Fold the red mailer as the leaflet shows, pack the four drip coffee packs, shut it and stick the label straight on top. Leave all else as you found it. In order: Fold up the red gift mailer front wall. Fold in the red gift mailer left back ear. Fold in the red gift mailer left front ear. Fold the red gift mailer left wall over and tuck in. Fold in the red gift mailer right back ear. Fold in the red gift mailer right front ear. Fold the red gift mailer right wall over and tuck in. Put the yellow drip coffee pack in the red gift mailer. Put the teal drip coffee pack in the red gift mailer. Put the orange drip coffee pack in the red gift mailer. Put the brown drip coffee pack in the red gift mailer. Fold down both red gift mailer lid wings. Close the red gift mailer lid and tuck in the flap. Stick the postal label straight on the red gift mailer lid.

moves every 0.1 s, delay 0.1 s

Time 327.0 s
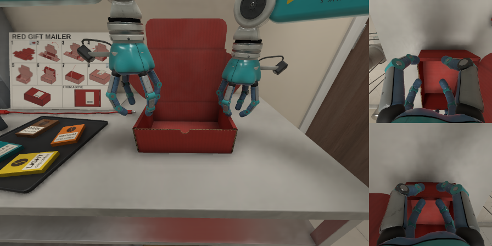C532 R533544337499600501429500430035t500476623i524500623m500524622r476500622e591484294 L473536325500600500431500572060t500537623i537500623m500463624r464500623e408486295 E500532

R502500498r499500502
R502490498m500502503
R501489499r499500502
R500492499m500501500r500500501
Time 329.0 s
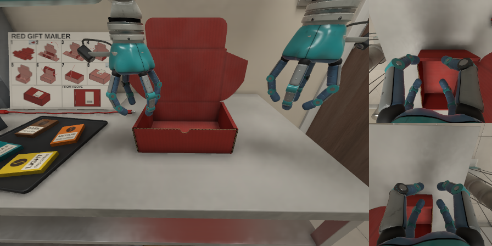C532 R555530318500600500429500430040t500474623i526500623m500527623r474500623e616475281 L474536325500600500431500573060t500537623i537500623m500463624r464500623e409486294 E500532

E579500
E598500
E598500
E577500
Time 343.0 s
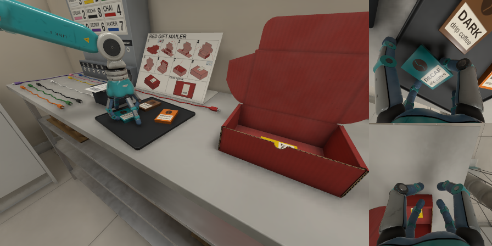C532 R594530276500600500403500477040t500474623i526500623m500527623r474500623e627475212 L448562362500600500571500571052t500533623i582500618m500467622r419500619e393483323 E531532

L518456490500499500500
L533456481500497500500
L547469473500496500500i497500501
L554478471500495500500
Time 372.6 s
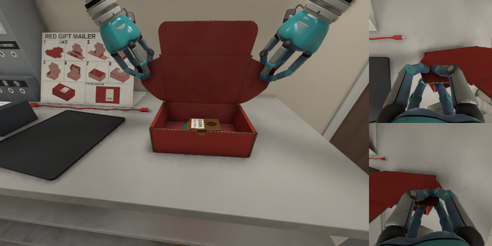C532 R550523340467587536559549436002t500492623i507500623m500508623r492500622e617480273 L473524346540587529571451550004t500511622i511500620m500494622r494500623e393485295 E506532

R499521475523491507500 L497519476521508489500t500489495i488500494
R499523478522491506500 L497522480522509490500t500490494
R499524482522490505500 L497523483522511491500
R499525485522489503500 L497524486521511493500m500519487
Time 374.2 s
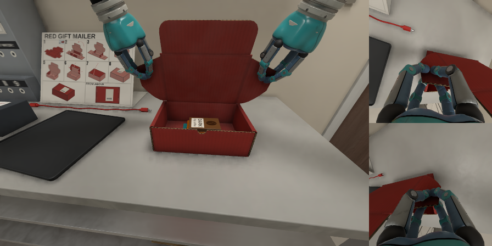C532 R550523340480592533531538413001t500493622i508500624m500508623r492500623e615481274 L474523346526592528549462579002t500509621i512500621m500494623r494500622e397486297 E506532

R493497498491530505500i479501486m502480487r518501488 L506497497490470496500i486499492r520499486
R492499497492530507500t501511493i479501486m502480487r518501488 L507498496491470495500i486499492r520499486
R491499495494530508500t501511493i479501486m502480487r518501488 L508498494493470493500
R491500495495530509500t501511493i479501486m502480487r518501489 L509499493494469492500i486499491r521499485
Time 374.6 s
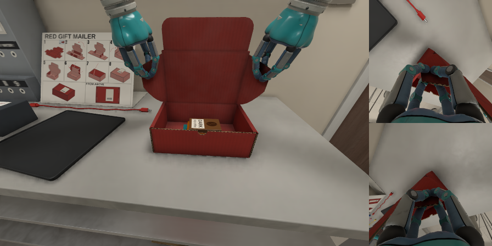C532 R547522339484595528486526404001t500493622i508500624m500508623r492500623e610481278 L476523345521595524506474596001t500509621i511500622m500494623r494500622e402486299 E506532

R490500495495530509500t501511493i479501486m502480487r518501489 L509500492494469491500
R490501494495531510500t501511493i479501486m502480487r518501489 L509500493494470491500
R490502494497530511500t501511493i478501485m502480487r518501488 L509500493495470490500
R490503495499529513500t501510494i478501486m502480487r519501488 L511501493497471487500t500496498i486499491m500519487r521499485
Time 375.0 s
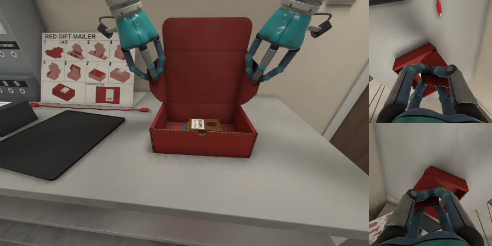C532 R542522337483594529442515420001t500494622i508500624m500508624r491500623e608483279 L480523342522594525460485590001t500508620i512500621m500494623r493500623e405490299 E506532

R489503495500529515500t501510494i478501486m503479487r519501488 L511502493497471486500t500496499i486499492r521499485e499513496
R489504496500529515500t501509494i478501485m503479486r520501487 L510502493497471486500i486499492r522499485
R493503497500521511500t501509495i478501485m503478486r520501487 L507501495498479489500t500497499i486499491r522499484
Rt501508495i478501485m503478485r520501487 L503500498i485498491m500520486r522498484
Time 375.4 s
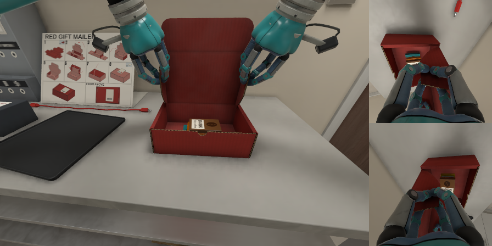C532 R537523336479590538413501450001t500495621i508500624m500509624r490500623e608489278 L485524340529590533425499566001t500508621i512500622m500493623r493500623e405495298 E506532

R501507494505501504500t501508495i478502485m503478485r520502487 L499506495504500496500i485498492r522498484
R501515487513497506500t501508495i478502485m503478485r520502487 L497514487511504492500i485498492r522498484
R502520483517494506500t501508495i478502485m503478485r520502487 L497519483516506491500i485498492r523498484
R501522484518493505500t501508496i478502485m503477485r520502487e524525471 L497521484517507492500i485498491r523498483
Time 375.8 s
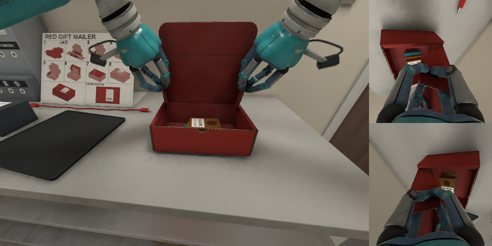C532 R536527332474583549413502450001t500495621i508500624m500509624r490500623e611494274 L485527336537583543425499567002t500508621i512500622m500493623r493500623e401501295 E506532

R501523486519492504500t501508496i477502485m503477485r520502487e521526470 L496523486518508493500i485498491m500521485r523498483
R501523486520492503500t501508496i477502485m503477484r521502487e517528469 L496523487519508495500i485498491r523498483
R501516490514494502500t501508496i477503485m503476484r521503487e511521476 L497516490513506496500i485498491r523498483
R501507495t501508496i477503485m503476484r521503487 Li485498491r523498483
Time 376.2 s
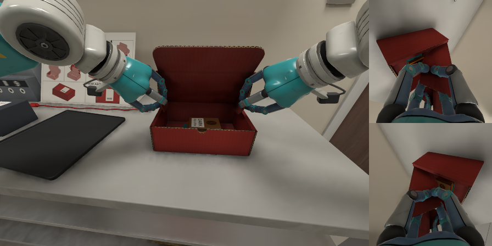C532 R536535327465565567419515443002t500494621i508500624m500510625r490500624e620504262 L484535331548565559432485572003t500510621i513500622m500493624r493500623e391512283 E506532

Rt501508496i477503485m503476484r521503487 L499503499500502499500i485498491r524498482
Rt501507496i477503485m503476483r521503486 Li485498491m500522484r524498482
Rt501507496i478502486m502477484r520502487 L499501500i485498491m500521485r523498483
R501501500501497500500t500503498i489502494m501488494r510502495 L498501500500503500500t500498499i493499496m500511493r512499493
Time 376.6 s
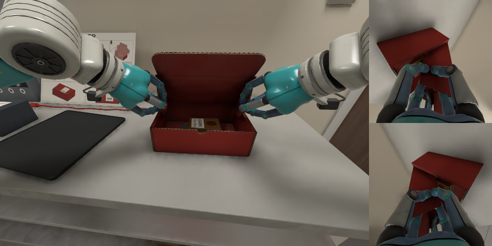C532 R536536326465564568419517443002t500494621i508500624m500510625r489500624e620507260 L484536330549563560433483572003t500510621i512500622m500493624r492500623e389514281 E506532

R503501500503494496500t500499500i501500500m500501500r500500501 L497501500502506503500t500501500i501500500m500499500r499500500
R504500500503492494500t500498500i502500500m500502500r498500500 L496501500504508505500t500502500i502500500m500498500r498500500
R503500500504491494500t500497500i503500500m500503499r497500499 L496500500505509505500t500503501i503500501m500497500r497500500
R503499499503492495500t500496500i504500500m500503499r497500499 L497499500504507505500t500504500i504500500m500497499r497500499
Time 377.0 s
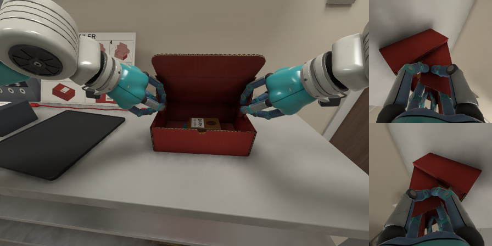C532 R537537326464564568426525438006t500493621i510500624m500512625r487500624e621505260 L483537330549563560440475576006t500511621i513500621m500491624r490500624e388512281 E506532

R502498498502495495500t500490501i511500500m500510499r492500499 L498498499502504504500t500511501i510500501m500486499r487500499
R501497499501497496500t500479501i520500498m500517498r483500499 L498497500501503503500t500522501i519500501m500478499r479500499
R501497499501498497500t500475501i526500498m500521499r479500500 L498497500501503503500t500522501i520500501m500477500r477500500
R501497499500499497500t500482501i518500499r484500500 L499498499501502503500t500513501i513500501r484500501
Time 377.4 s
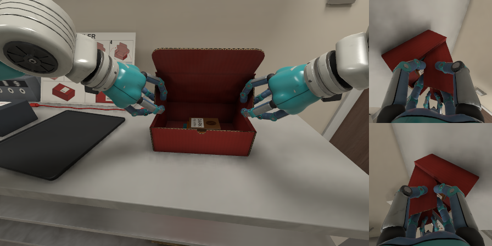C532 R538536326464565567432531434030t500479622i522500623m500522623r478500623e623502260 L482536330549564558447469579035t500526622i525500623m500478623r477500623e386509282 E506532

R501497498499500497500i510500500m500510500 L500497498500500503500
R500497499499500497500i502500501m500504500 L500497499499499503500
R500497499498500497500 L500497499499499503500r499500500
R500497499 L499497499499499503500
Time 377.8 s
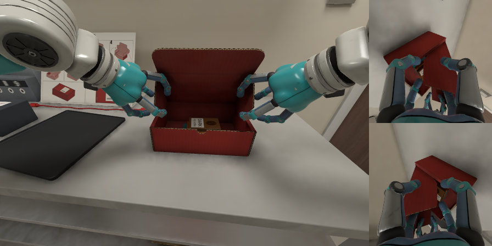C532 R539536326467567566434533433056t500465623i535500623m500535623r465500623e622501261 L482536330546567558449467579055t500534623i534500623m500465623r466500623e387508283 E506532

R500497498499501498500 L499497498499500502500
R500497498499501497500 L500497498499500502500
R500497499498500497500e498493506 L499497499499499503500
R500498499498500498500e499493505 L500497499499499503500
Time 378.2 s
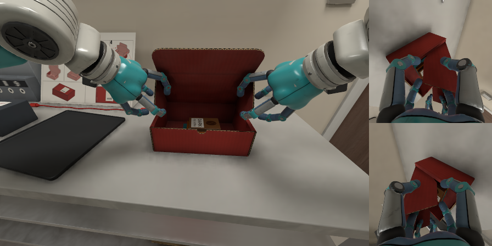C532 R539535325470570565434534433056t500465623i535500623m500535623r465500623e622499263 L482535330543569557450466579056t500534623i534500623m500465623r466500623e388506285 E506532

R501498499498501498500 L500498499499499503500
R500497499499501498500 L500498499499500502500e502494504
hold
hold
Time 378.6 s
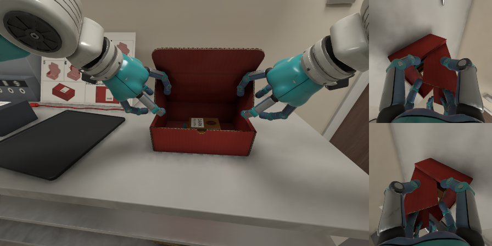C532 R539535325472572564435534433056t500465623i535500623m500535623r465500623e621497265 L482535330540572557450465580056t500534623i534500623m500465623r466500623e389505287 E506532

hold
R500498495t500501500i499500500m500499500r501500500 L499498496i499500500m500501500r501500500
R499496477t500505500i495500500m500495500r505500500 L495498478498500499500t500495500i495500500m500505500r505500500
R497490459500501500500 L489498462494500496500
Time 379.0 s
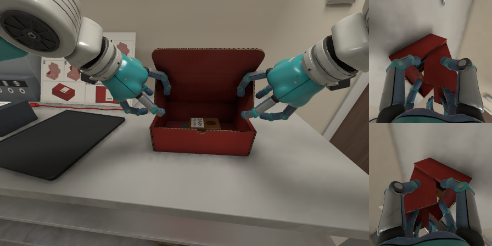C532 R539534323472572564435534433055t500466623i534500623m500535623r465500623e621497264 L481535328541572556450466580055t500534623i534500623m500465623r466500623e389504286 E506532

R495475459500503500500t500505500i495500500m500495500r505500500e501495501 L480500470487500492500t500495500i495500500m500505500r505500500
R495463470500505500500t500505500i494500500m500495500r505500500e495486511 L474502489482500490500t500497499i494500498m500506498r506500498
R496470484500504499500t500505500i495500500m500495500r505500500e493487512 L479502500485500491500t500499500i499500500m500502500r502500500
R497482491500503500500t500505500i494500500m500495500r505500500e494493509 L489501501491500495500
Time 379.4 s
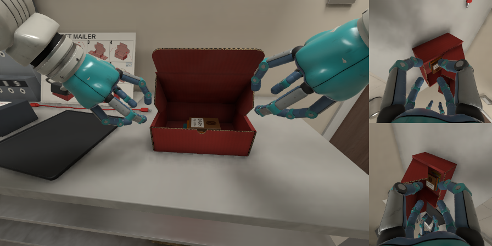C532 R537523308476572565431535436043t500472623i528500623m500529623r471500623e622495265 L472536318549577541447489584043t500529623i528500622m500472622r472500623e378503279 E506532

R498488494500502500500t500505500i494500500m500494500r505500500 L494499501494500497500r499500501
R498489495t500505500i494500500m500494500r505500500 L494499501495500497500
R498488495500501500500t500505500i494500500m500494500r505500500 L493500501495500497500
R498488495500502500500t500505500i494500500m500494500r505500500e492507504 L494500500495500497500e494493496
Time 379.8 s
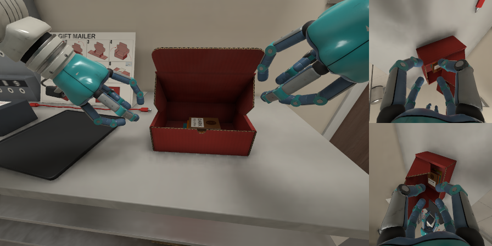C532 R536518306477572566430535438031t500478623i522500623m500523623r477500623e619492268 L469536318554577534447500585044t500529623i529500623m500471623r472500623e374500276 E506532

R495487495501501499500t500505500i494500500m500494500r505500500e484526504 L494500501496500497500
R489485495503498499500t500505500i494500500m500494500r505500500e463562499 L494500501496500497500
R495487496501501500500t500505500i494500500m500494500r505500500e442588487 L494500502494500497500
R491487498498506499500t500505500i494500500m500494500r505500500 L496504515489501495500
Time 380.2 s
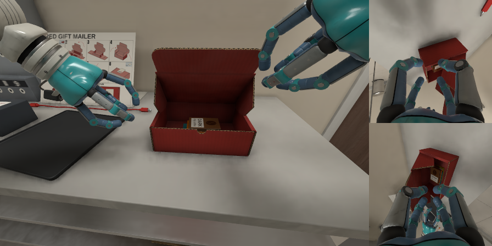C532 R533513304478571567430536438019t500484623i516500624m500516624r482500623e611505269 L467537319557577528447508585044t500529623i529500623m500471623r471500623e371498274 E506532

R473482501499507497500t500505500i494500500m500494500r506500500e464474536 L499508532484501491500
R458479507501506495500t500505500i494500500m500494500r506500500e472434551 L503511543481501489500
R456481509502505494500t500505500i493500499m500494499r506500500e466432542 L506512548481502489500
R455482508502505494500t500505500i493500499m500493499r506500500e457441531 L516511544484502490500
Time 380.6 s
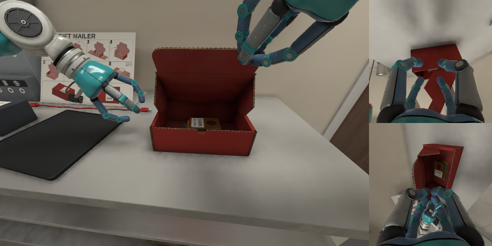C532 R521505306488572568426539445006t500490623i509500624m500510624r488500624e592504280 L467541333567573508452536580044t500529623i529500623m500471623r471500623e377500278 E506532

R453482508501505495500t500505499i494500499m500494499r506500499e452446522 L527512537488501493500
R452488514502505495500t500506499r506500499e452447514 L526514526493500496500
R455498522504506494500t500503498i494500497m500495497r505500497e455451507 L513513511
R467502519504505495500t500505497i491500495m500492495r508500496e467466502 L503512501
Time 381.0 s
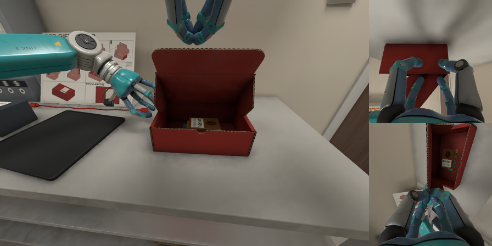C532 R500500312500571571426548453001t500493624i507500625m500508625r492500624e571479291 L477547347574567495458553574044t500529623i529500623m500471623r471500623e396506290 E506532

R485501509t500506497i490500495m500491496e486486500 L500512499
L500514499
R501499501500499500500 L500514498499500502500
Rm500492496
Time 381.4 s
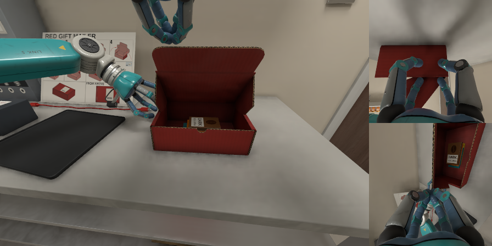C531 R495500317505568573426551457000t500493624i507500625m500507624r492500624e562469292 L478548348576565496459553574046t500529623i529500623m500470622r470500623e398507291 E506532

Lm500502501r502500500
Rt500505497i491500495 Lm500503501
Lr503500500
Rm500493496
R501500503i492500495 Lm500504501
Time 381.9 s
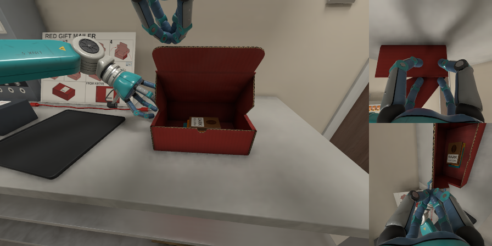C532 R494500316505568573427552456000t500493624i507500625m500507624r492500624e562469292 L478548348576564496459553574046t500529623i529500623m500470623r470500623e398508290 E506532

Lr504500500
Rt500504497
Ri492500496 Lm500505501
R500499501m500494496 Lr505500499
hold
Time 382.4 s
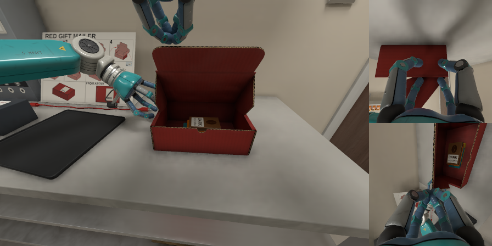C532 R495501317505568573427552456000t500493623i507500624m500507624r492500624e563469292 L478548348576564496459554574046t500529623i529500623m500470623r470500623e398508291 E506532

R500502502501500500500e501498500 Lm500506501
R501505504502500500500e502497500 Lr506500499
R502507505502500500500i493500496e503494500
R502507504502500500500e502495500
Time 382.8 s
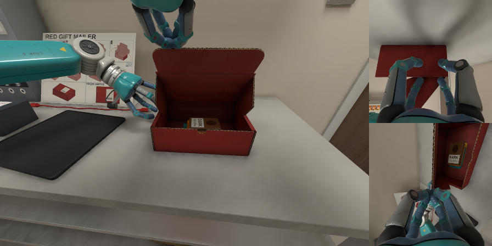C531 R495503318505567574427553457001t500493623i507500624m500507624r493500624e563469292 L478548348576564495459554574045t500529623i529500623m500470623r470500623e398508290 E506532

R501508501503500500500e500499500 Lm500507501
R500510497504500500500t500504498 Lr507500498
R500519491505500500500m500494497 Lm500507500
R499528485506500500500i494500497
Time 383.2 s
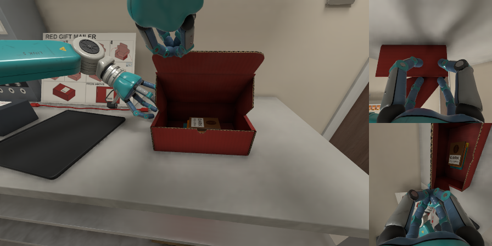C531 R495506317505562578427555460001t500493623i506500623m500507623r493500624e563468292 L478548349576564495459554574045t500529623i529500623m500470624r470500624e398508291 E506532

R499534483 Lr507500498
R499537486501500500500t500503498m500494497 Lm500508499
R500531495m500495497 Lr508500498
R500522503
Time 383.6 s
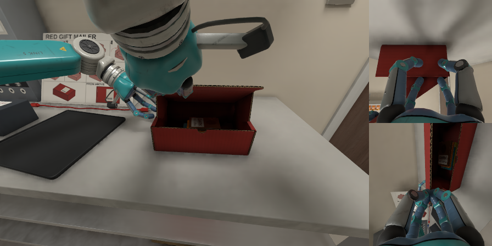C531 R494520309505558581427557463001t500493623i506500623m500507624r493500624e559476292 L478548349576564496459554574045t500529623i529500623m500470624r470500623e399508291 E506532

R501513512 Lm500508499
R500505517t500503498i495500498 Lm500508499
R500501515i494500497r506500497
hold
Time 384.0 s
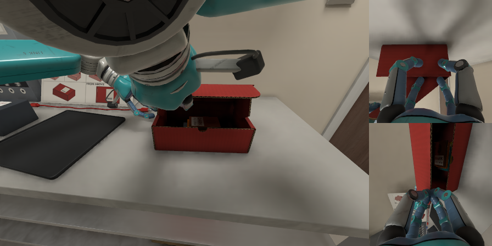C531 R495523311505559581427557463001t500492623i507500623m500508623r493500623e559479291 L478548349576564496459554574044t500529623i529500623m500471623r472500623e398508291 E506532

hold
Rt500503498 Lr506500499
R500501505
R501506512500499500500
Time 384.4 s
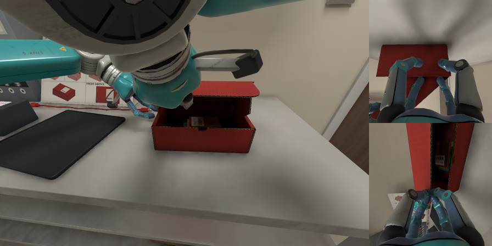C531 R495523312505559581427557463002t500492623i507500623m500508623r493500623e559479291 L478548349576564496459554574044t500529623i529500623m500471623r472500623e398508291 E506532

R503512520500498500500
R503514525500498500500m500495497
R502514526e506502500
R502512526e503500500 Lr505500499
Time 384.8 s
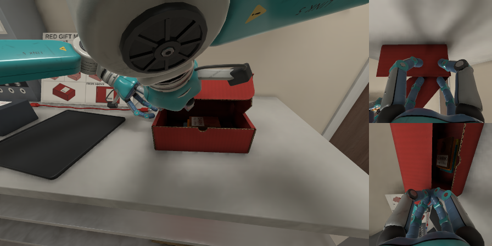C531 R495528319503558581428557461002t500492622i507500623m500508623r493500623e562480291 L478548349576564496459554574044t500529623i529500623m500471623r472500623e398508291 E506532

R502510525
R501506517
R501502508t500508496i488500493m500488493r511500494
Rt500510495i484500491m500484491r515500491
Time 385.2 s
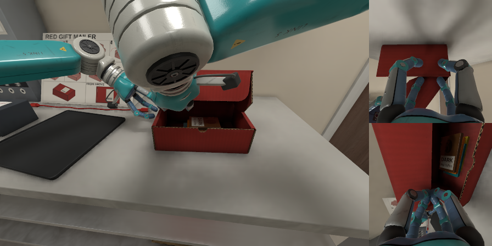C531 R496532327503558581428557461001t500492622i507500623m500508623r493500623e563481291 L478548349576564496459554574044t500529623i529500623m500471623r472500623e398508291 E506532

Rt500499500i499500500m500500501r502500500
R500500501t500496501i505500501m500505501r496500501
R500497490t500486501i514500500m500514500r486500500
R500494478499500500500t500479500i521500499m500520499r476500499 Lr504500499
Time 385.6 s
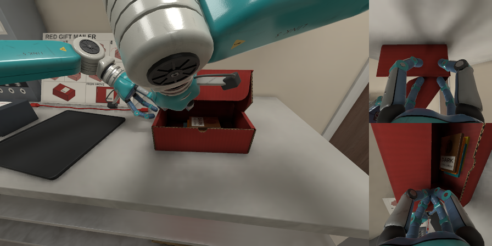C531 R496531326503558581428557461005t500491623i509500624m500510624r492500623e563481291 L478548349576564496459554574044t500529623i529500623m500471623r472500623e398508291 E506532

R501491472t500471500i527500500m500526500r465500498
R502488472498500500500t500470498i522500500m500522500r475500499
R505483477496500500500t500477498m500514500r487500500 Lr504500500
R508479483495500500500t500488499r497500501
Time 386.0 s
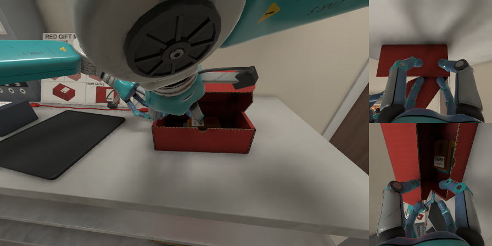C532 R497527314502560580428556460060t500460622i534500623m500534623r462500622e563480291 L478548349577564496459554574044t500529623i529500623m500471623r472500623e398508290 E506532

R510475491495500500500t500503501 Lm500506499
R512472499495500500500t500508502e513481501
R512473508495500500500t500509502r501500500
R511475515495500500500t500505501
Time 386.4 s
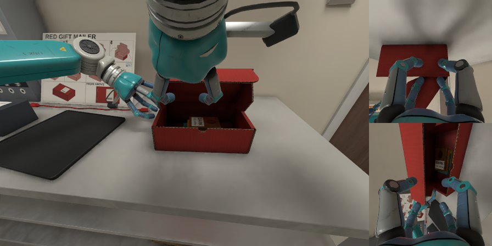C532 R501516311502566575428553456065t500459623i538500623m500538623r462500623e568474292 L478548349577564496459553574044t500529623i529500623m500471623r472500623e398508290 E506532

R511480521495501500500 Lr503500500
R509485526496500500500
R506493529497500500500
R504499529498500500500
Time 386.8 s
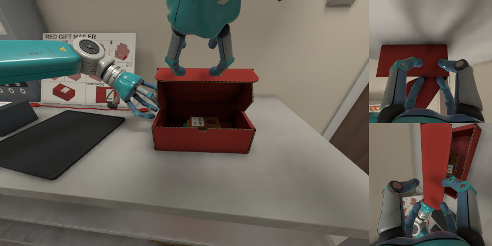C532 R506508320502571571427550453062t500462623i538500623m500538623r462500623e575469291 L478548349577564496459553574044t500529623i529500623m500471623r472500623e398508290 E506532

R503501520
hold
R500500501500500500500
hold
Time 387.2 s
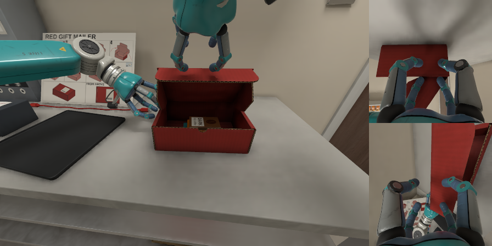C532 R507509327502572570427549452062t500462623i538500623m500538623r462500623e577469291 L478548349577564496459553574044t500529623i529500623m500471623r472500623e398508290 E506532

Lr502500500
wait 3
R499500500
hold
hold
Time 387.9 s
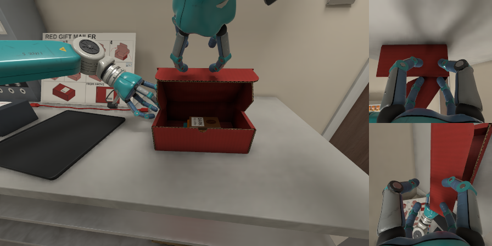C532 R506509327502572570427549452062t500462623i538500623m500538623r462500623e577469291 L478548349577564496459553574044t500529623i529500623m500471623r472500623e398508290 E506532

hold
R501503503502500500500
R501508504504500500500 Lr501500501
R501515502505500500500
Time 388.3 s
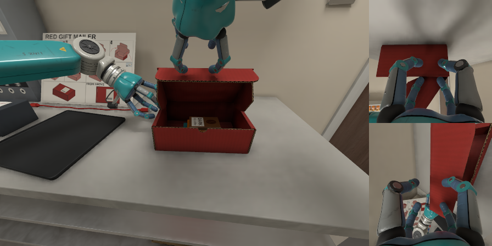C532 R506510327502570571427550453062t500462623i538500623m500538623r462500623e577469291 L478548349577564496459553574044t500529623i529500623m500471623r472500623e398508290 E506532

R500521498507500500500
R500525498507500500500
R500525499507500500500e496513500 Lm500507500
R499525501508500500500
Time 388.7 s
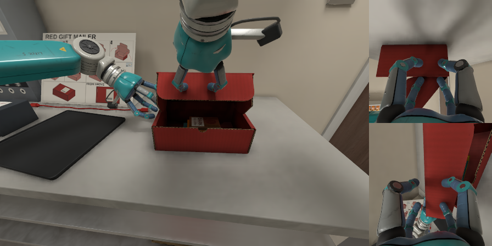C531 R507519327503563578427555458062t500462623i537500623m500538623r462500623e576475291 L478548349576564496459553574044t500529623i529500623m500471623r472500623e398508290 E506532

R499525502509500499500
R500525502510500499500 Lr501500500
R501525499511500500500i502500501
R501524494507500501500e492513498
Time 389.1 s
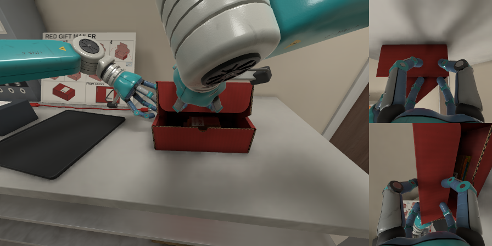C531 R506529326503551586428561467062t500462623i537500622m500538623r462500623e573481291 L478548349577564496459554574044t500529623i529500623m500471623r472500623e398508291 E506532

R501520492502500500500e493502500
R500513494493500500500i502500501e498496501
R501506497485500500500
R501501499482500500500
